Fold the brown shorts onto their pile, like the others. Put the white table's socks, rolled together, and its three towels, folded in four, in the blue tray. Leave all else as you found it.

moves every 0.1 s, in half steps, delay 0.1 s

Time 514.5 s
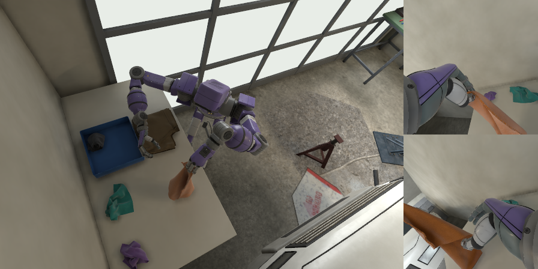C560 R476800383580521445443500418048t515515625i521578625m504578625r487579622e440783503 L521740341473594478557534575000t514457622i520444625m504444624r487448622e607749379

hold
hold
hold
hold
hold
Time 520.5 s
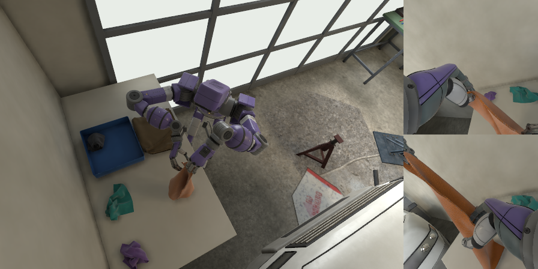C560 R519794362566539436430500428042t515518625i521575625m504576625r487576622e442776451 L521740341473594478557534575000t514457622i520444625m504444624r487448622e607749379

hold
hold
R497498501
hold
hold
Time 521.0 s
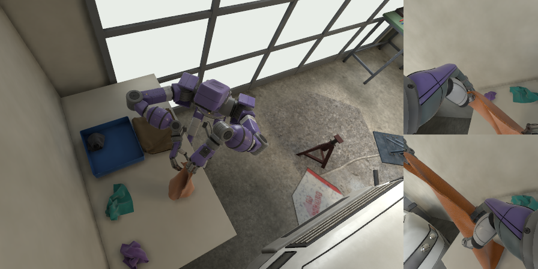C560 R519794362566539436430500428042t515518625i521575625m504576625r487576622e442776452 L521740341473594478557534575000t514457622i520444625m504444624r487448622e607749379

hold
hold
hold
hold
hold
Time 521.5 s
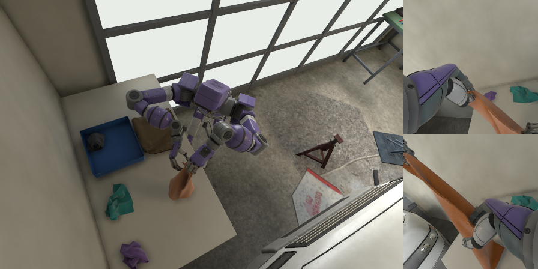C560 R519794362566539436430500428042t515518625i521575625m504576625r487576622e442776452 L521740341473594478557534575000t514457622i520444625m504444624r487448622e607749379

hold
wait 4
Rt500503500i500499500m500499500r500497500
Rt501510498i500495499m500497499
Rt500505500i500495500m500495500r500495500
Ri500499500m500499500
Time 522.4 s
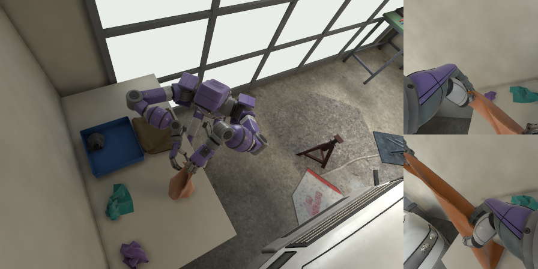C560 R519794362566539436430500428034t515524624i521572625m504573625r487574622e442776452 L521740341473594478557534575000t514457622i520444625m504444624r487448622e607749379

Rt500506499i500496500m500498500r500495500
R501500498500502500500t500502500i500496500m500496500r500495500
Rt500503500i500496500r500494500
Ri500496500m500495500r500495500
R498502499t500503500i500496500m500495500r500494500
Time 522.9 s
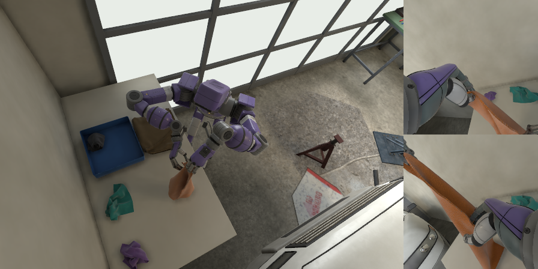C560 R519794362566539435430500429025t515528624i521567625m504568625r487565622e443776451 L521740341473594478557534575000t514457622i520444625m504444624r487448622e607749379

Rt500503500i500496500m500495500
Rt500503500i500496500m500495500r500494499
Rt500503500i500496500m500495500
Rt500503500i500496500m500495500r500494500
Rt500503500i500496500m500495500r500495500
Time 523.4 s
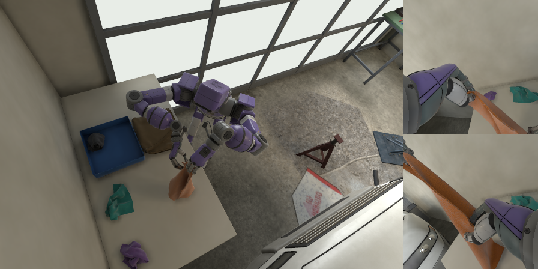C560 R519794362566539435430500429013t515532624i521560625m504560625r487557621e442777451 L521740341473594478557534575000t514457622i520444625m504444624r487448622e607749379

Rt499504500i500496500m500495500r500495500
Rt499504500i500495500m500495500
Rt500504500i500495500m500495500r500498500
Rt500504500i500495500m500495500r500496500
Rt500505500i500494500m500494500r500495500
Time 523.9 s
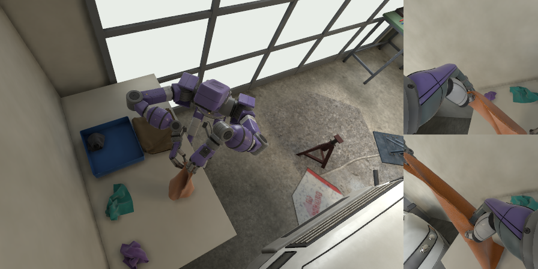C560 R519794362566539435430500429002t515536625i521554626m504553626r487551622e442777451 L521740341473594478557534575000t514457622i520444625m504444624r487448622e607749379

Rt500507500i500494499
Rt501506499i500496499m500497499
Rt502518494i499490496m501493496
Rt503528489i498484494m501489495
Rt503533486i498483493m501488494
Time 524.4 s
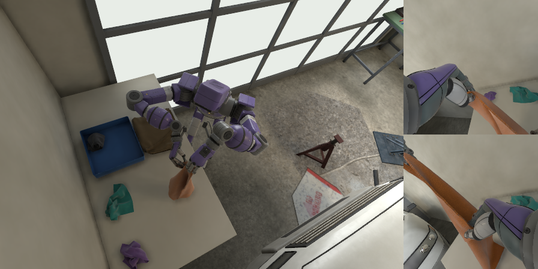C560 R519794362566539435430500429000t515535626i522550625m504551627r487547622e442777451 L521740341473594478557534575000t514457622i520444625m504444624r487448622e607749379

hold
hold
hold
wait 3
R485494499501498507500 L498500504500498500500
R467486499502494514500 L497500510499494502500
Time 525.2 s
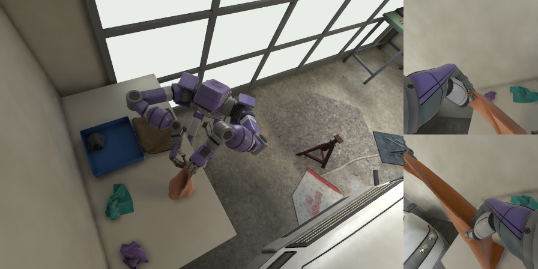C560 R519794362566539436430500429000t514536626i519549625m502550627r487547622e442777451 L521740341473594478557534575000t514457622i520444625m504444624r487448622e607749379

R450480502502488519500 L496498516499492502500
R443476503503486521500 L497498519497490501500r500501500
R438472503504484524500 L498500521497490501500
R442470500505484525500e494470548 L499502520500488500500
R445466499505484525500e498466541 L501500516500488500500
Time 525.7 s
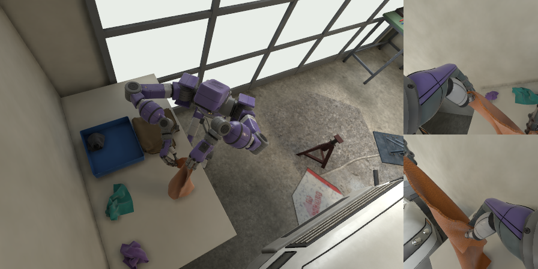C560 R505789363564553444439490421000t514536626i519549625m502550627r487547622e439773463 L520740346474593475551536579000t514457622i520444625m504444624r487449622e607748379

R448464497504486524500e501470530 L503500517497488501500
R452464494504486524500e501482516 L505500516497488501500
R455460491505484527500e504480506 L506498514499488502500
R461462488505484527500e505482494 L507498512499490502500
R468460484502484528500e505488485 L508502511500488500500
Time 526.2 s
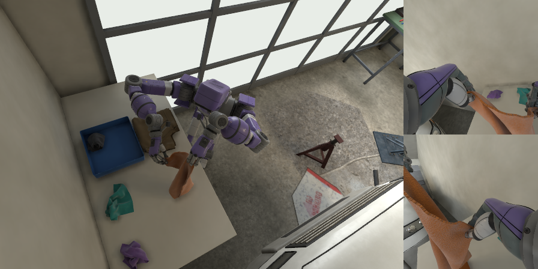C560 R491779361556570456456480413000t514536626i519549625m502550627r487547622e440765470 L521740350476592470540537583000t514457622i520444625m504444625r487449622e607745380

R473458482498486526500 L511500510498488499500
R474458480496486527500 L511500510497488501500
R474454480496488527500 L513500509497488501500
R476452481496488527500 L513500509497488501500
R478452482495488529500 L516502508498488499500
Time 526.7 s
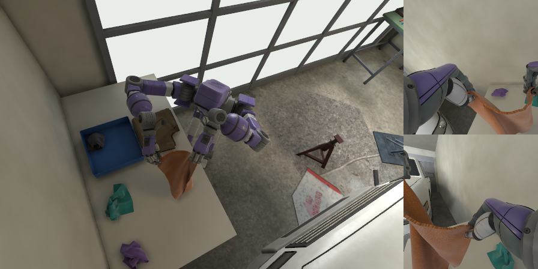C560 R483768356543581460473470409000t514536626i519549625m502550627r487547622e442761464 L524740352479592466531539587000t514457622i520444625m504444625r487449622e608743381

R478450482493486528500e510490471 L516502508498488499500
R479446483493486528500 L518502509500488500500
R482446482496488527500 L518502509499488502500
R484442483496488527500 L519502507497488501500
R484440483496488527500 L521502506497486501500
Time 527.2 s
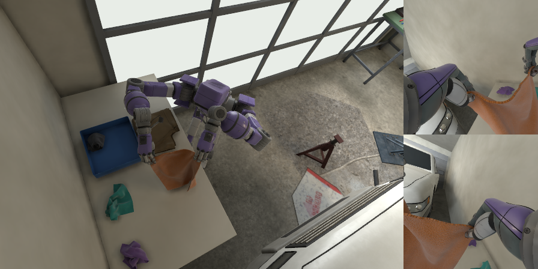C560 R478756352529587460490461408000t514536626i519549625m502550627r487547622e444757458 L529740354482591463522541589000t514457622i520444625m504444625r487449622e609742382

R486440484494488526500 L521502506498486499500
R487442485494488526500 L521502506498488499500
R492454489497490521500e520484474 L518502504500492500500
R496468494497494514500 L513502502500494500500
R497486496 L506500501
